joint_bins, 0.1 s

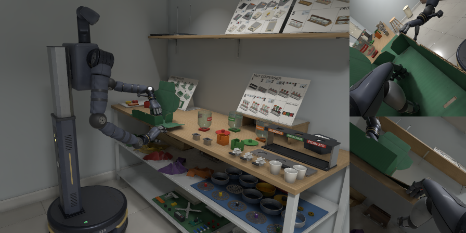R joints -17 14 -8 74 2 41 9, 454 -227 746, 85 18 -50, 49 10 86, 63, tips 15 7 125, 21 86 125, 4 85 125, -12 87 122, -26 84 111. L joints 46 13 -52 55 78 -70 -76, 559 37 797, 1 -1 -100, 12 99 0, 74, tips 15 -1 124, 21 -90 125, 4 -91 125, -12 -92 122, -27 -94 108. Torso joints 756. Base. Camera -496 -1687 1354, 57 78 -26, 81 -58 2

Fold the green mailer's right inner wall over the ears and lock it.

130 132 126 135 127 118 131 169 128 128 128 128 128 128 128 128 128 128 128 128 128 128 128 128 128 128 127 128 128 127 193 128 128 128 128 128 128 128 128 128 128 128 128 128 128 128 128 128 128 128
